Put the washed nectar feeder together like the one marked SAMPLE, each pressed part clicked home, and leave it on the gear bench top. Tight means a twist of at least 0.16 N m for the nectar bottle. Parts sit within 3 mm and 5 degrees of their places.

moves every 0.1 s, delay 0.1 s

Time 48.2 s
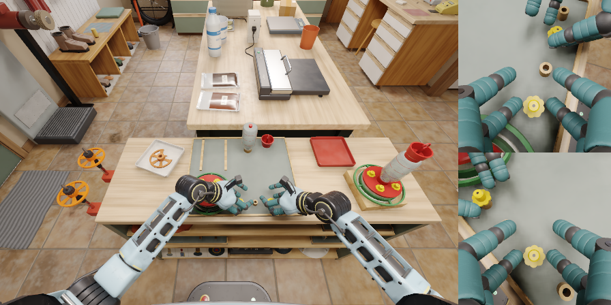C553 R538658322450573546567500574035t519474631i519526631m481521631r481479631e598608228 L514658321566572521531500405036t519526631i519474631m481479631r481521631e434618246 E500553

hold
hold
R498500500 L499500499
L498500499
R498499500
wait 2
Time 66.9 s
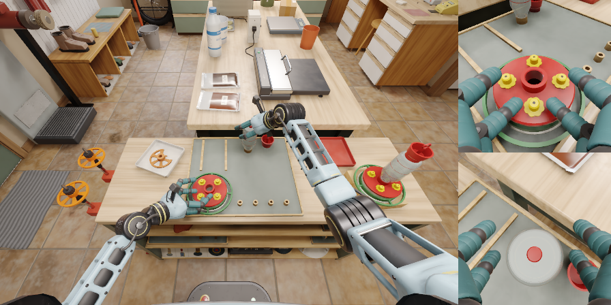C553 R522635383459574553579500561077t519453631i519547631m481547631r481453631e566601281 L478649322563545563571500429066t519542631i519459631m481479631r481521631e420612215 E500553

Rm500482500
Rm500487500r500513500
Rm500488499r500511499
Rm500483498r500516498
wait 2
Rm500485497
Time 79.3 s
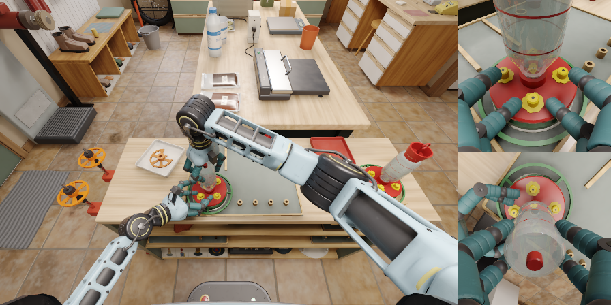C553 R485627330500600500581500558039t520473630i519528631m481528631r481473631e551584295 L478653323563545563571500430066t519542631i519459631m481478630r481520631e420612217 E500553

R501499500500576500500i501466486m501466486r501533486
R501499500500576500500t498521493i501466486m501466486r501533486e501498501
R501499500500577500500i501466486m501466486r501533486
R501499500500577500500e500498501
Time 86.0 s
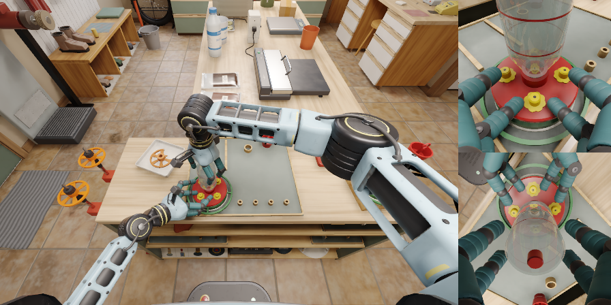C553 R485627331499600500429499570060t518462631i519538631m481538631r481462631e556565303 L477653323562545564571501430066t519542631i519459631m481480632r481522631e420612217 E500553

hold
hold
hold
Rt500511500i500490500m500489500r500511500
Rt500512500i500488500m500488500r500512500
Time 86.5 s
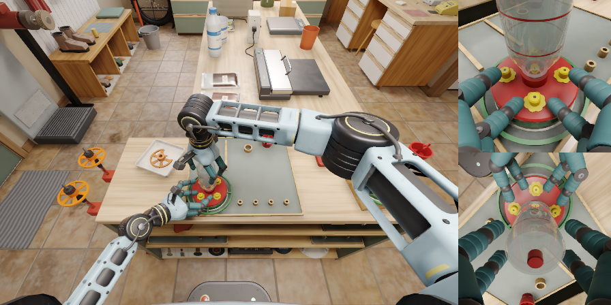C553 R485627331499600500424500565059t518463631i519538631m481537631r481462631e556565303 L477653323562545564571501430066t519542631i519459631m481480632r481522631e420612217 E500553

Rt500502499i500496499m500496499r500504499
Rt500512497i500480495m500480495r500520495
Rt500523492i500465486m500465486r500534487
Rt500533486i500453475m500453475r500546475
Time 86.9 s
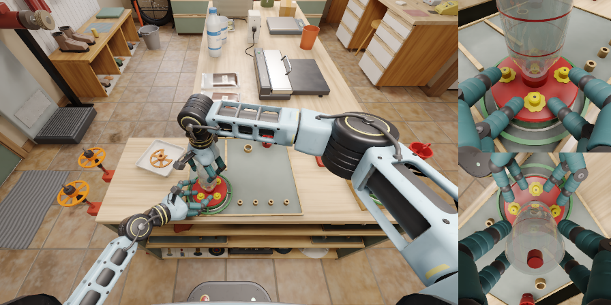C553 R485627331499600500424500565042t518471631i519530631m481529631r481471631e556565303 L477653323562545564571501430066t519542631i519459631m481480632r481522631e420612217 E500553

R501500499500510500500t500530488i500456477m500456477r500544477
R501500499500531500500t500527490i500459480m500459480r500540480
R501500500500552500500t499524491i500461482m500462482r500538482
R501500500499567500500t499523492i500463483m500464483r500536484
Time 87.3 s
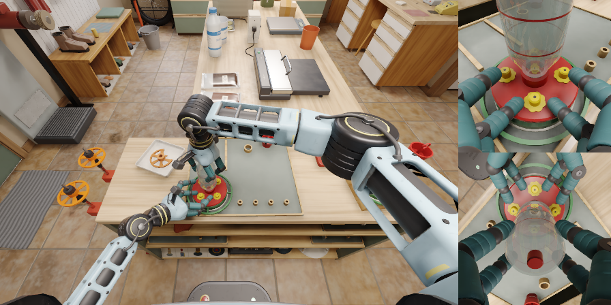C553 R485627331500600500430499572038t519474630i519528631m481527631r481473630e556565303 L477653323562545564571501430066t519542631i519459631m481480632r481522631e420612217 E500553

R501500500499573500500t499522493i500465485m500465485r500534486
R501500500500575500500t500521493m500466485e498509498
R501500500500576500500i500466486r500533486
R501500500500576500500
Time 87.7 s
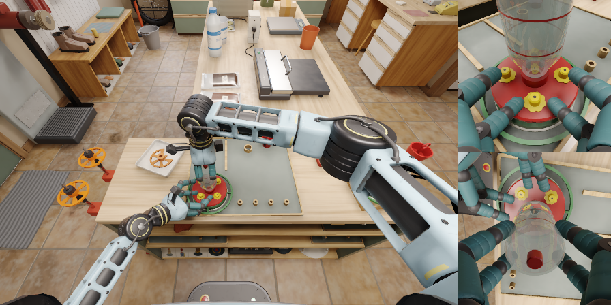C553 R485627331500600500496500600038t519473630i519528631m481527631r481473630e556567302 L477653323562545564571501430066t519542631i519459631m481480632r481522631e420612217 E500553

R501500500500577501500
R501500500500577500500m500467486
R501500500500577500500t499520493
R501500500500576500500
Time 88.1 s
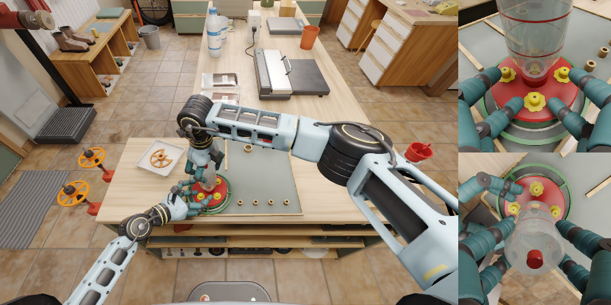C553 R485627331500600500577500563038t519473630i519528631m481527631r481473630e556570302 L477653323562545564571501430066t519542631i519459631m481480632r481522631e420612217 E500553

R501500500500576500500e499511496
R501500500501576500500
R501500500501576500500
R501500500501576500500
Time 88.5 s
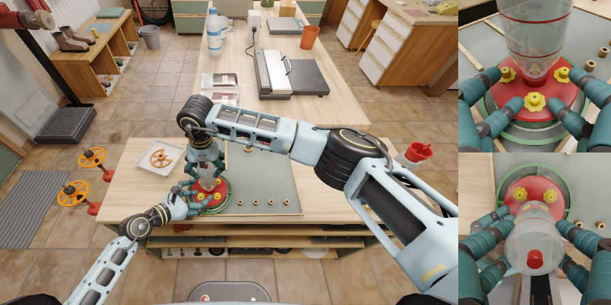C553 R485627331500600500600500497038t519473630i519528631m481527631r481473630e555572301 L477653323562545564571501430066t519542631i519459631m481480632r481522631e420612217 E500553

R501500500500577500500t499521493m501466485r501534486
R501500500500577500500
R501500499500577500500
R501500499501576500500e497513494
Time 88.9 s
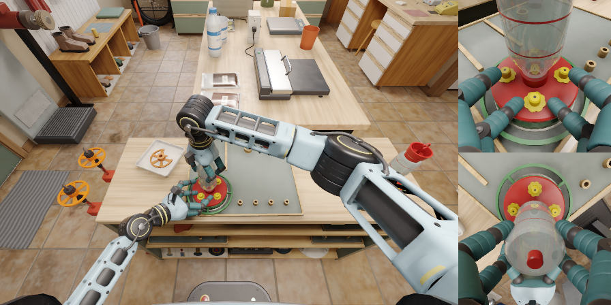C553 R485627331501600500566499425038t519473630i519528631m481527631r481473630e554575300 L477653323563545564571501430066t519542631i519459631m481480632r481522631e420612217 E500553

R501500499500576500500
R501500499500576500500
R501500499500576500500
R501500499500576500500
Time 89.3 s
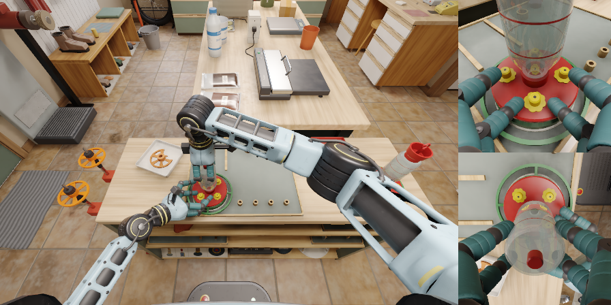C553 R485628330500600499491499400038t519473630i519528631m481527631r481473630e553579298 L477653323563545564571501430066t519542631i519459631m481481632r481522631e420612217 E500553

R501500499500576500500
R501500499500577500500e493515491
R501500499500577500500
R500500499500577500500
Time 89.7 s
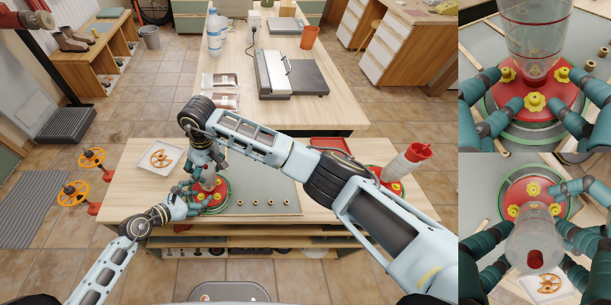C553 R485628330500600500421499439038t519473630i519528631m481527631r481473630e552583296 L477653323563545564571501430066t519542631i519459631m481481632r481522631e420612217 E500553

R500500499500574500500
R499499500500569500500e485519485
R499499500500562500500e465533466
R500500500500547500500e462533462
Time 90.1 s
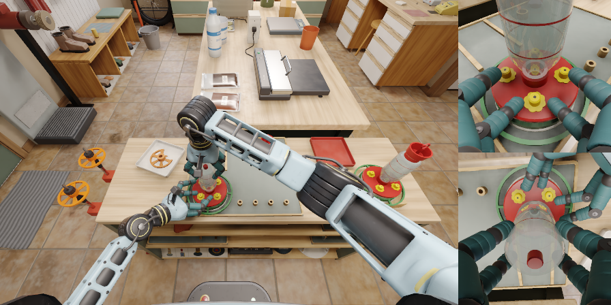C553 R485628331499600500401499514038t519473630i519528631m481527631r481473630e550588292 L477653323563545564571501430066t519542631i519459631m481480632r481522631e420612217 E500553

R501500499
R502500499500514499500 Lm500498498r500499500
R501500499 Lr500498501
Lm500496497
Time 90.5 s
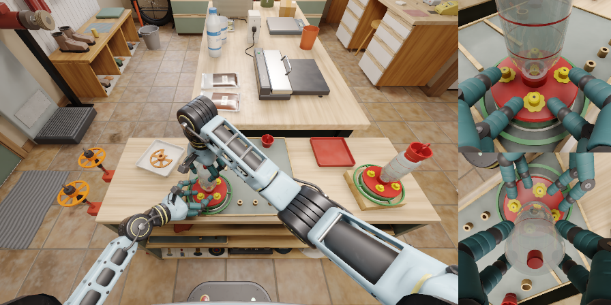C553 R485628331499600500414500552038t519473630i519528631m481527631r481473630e541596283 L477653323563545564571501430066t519542631i519459631m481480632r481522631e420612217 E500553

hold
Rt500518495i501470489m501470489r501529489 Lm500499499
Rt500508499i500487497m500487497r500513497 Lm500501501r500501502
Rt500499500i500501500m500501500r500499500 Lm500502502r500502502
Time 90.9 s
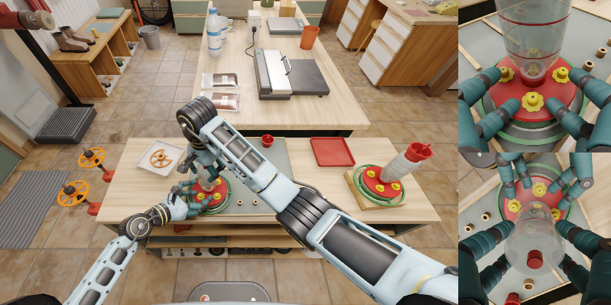C553 R485628331500600500415500553040t519472630i519529631m481528631r481472631e540596283 L478653323563545563571499430066t519542631i519459631m481477630r481520631e420612217 E500553

Rt500497500i500503500m500503500r500497500 Lm500502502
Rt500496500i500504500m500504500r500496500 Lm500502502r500503501
Rt500491500i500509500m500509500r500491500 Lm500503502r500504500
Rm500510500r500491500 Lm500503501r500504499
Ri500505500m500507500r500494500 Lm500503501
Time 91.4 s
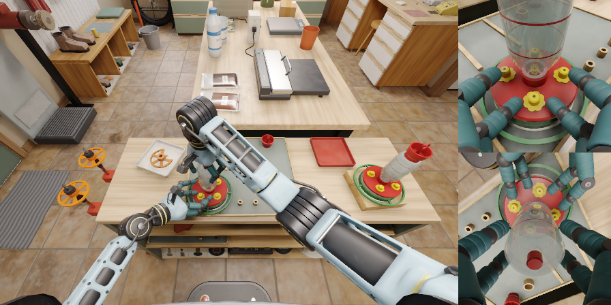C553 R485628331500600500415500553053t519465630i519535631m481534631r481466631e540596283 L477653323563545564571500430066t519542631i519459631m481479632r481522632e420612217 E500553

Rm500502500r500498500 Lr500502499
Lm500501500r500500499
R501500500500498500500
R501499500500482500500e510494510
R501499500500459500500t500500501e523483523
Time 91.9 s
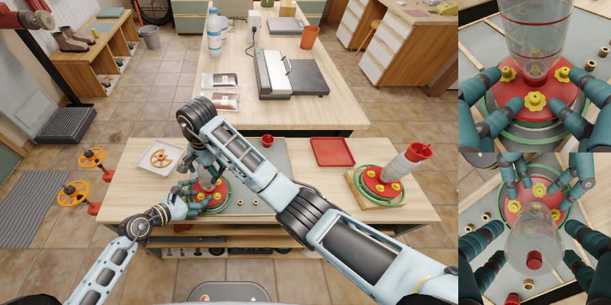C553 R485628330500600500415500552059t519462630i519538631m481539631r481462631e540596283 L477653323562545564571501430066t519542631i519459631m481480631r481523630e420612217 E500553

R501500501500440500500e533471534
R502500500499430500500e532466534
R503501500498427500500
R503500500498425500500
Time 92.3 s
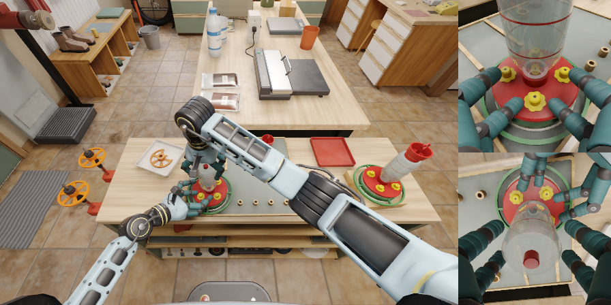C553 R484628331500600501400500504059t519462631i519538631m481538631r481462631e548589291 L477653323562545564571501430066t519542631i519459631m481480631r481523630e420612217 E500553

R502500500499424500500
R501500500499424500500
R501500500499424500500
R501500500499424500500
